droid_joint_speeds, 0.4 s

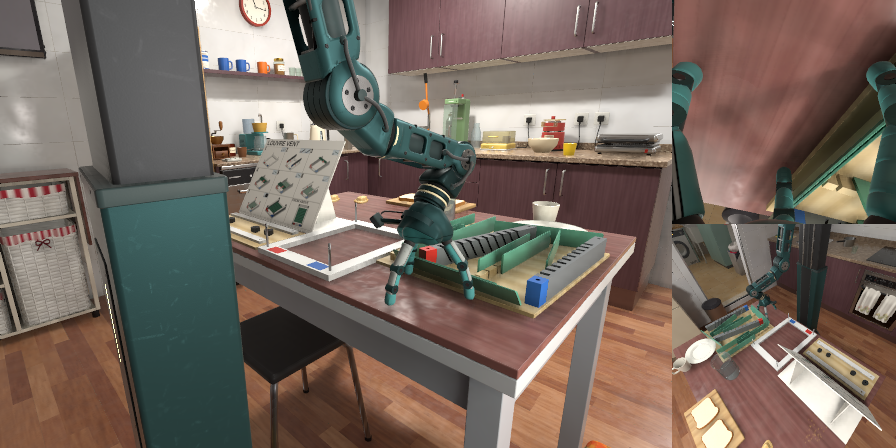R joints 5 7 67 -4 -114 -6, 322 -30 19, -1 0 -100, 100 1 -1, 148, tips 0 -84 152, 74 43 152, -73 42 153. Torso joints 835. Base. Camera -194 -469 322, 57 78 -26, 81 -59 -2

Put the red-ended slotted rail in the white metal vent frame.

[0.00, 0.00, 0.00, 0.00, 0.00, 0.00, 0.00, 0.000, 0.000, 0.000, -0.004, -0.001, 0.001, 0.000, 0.000, 0.000, 0.000, 0.008, 0.000, 0.052]
